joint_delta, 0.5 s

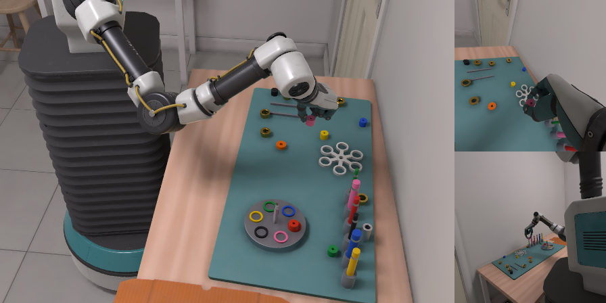R joints 40 45 90 69 -94 -13, 534 -406 186, -8 18 -98, 91 42 0, 4, tips 16 36 124, 15 64 125, 7 45 64, -10 43 57, -21 42 52. Torso joints 315. Base. Camera 257 -1328 970, 6 72 -69, 100 -8 0

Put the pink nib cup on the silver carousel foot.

R393692420665629442496t500504499i501495499m500500501r500499501l500499501 B500500500
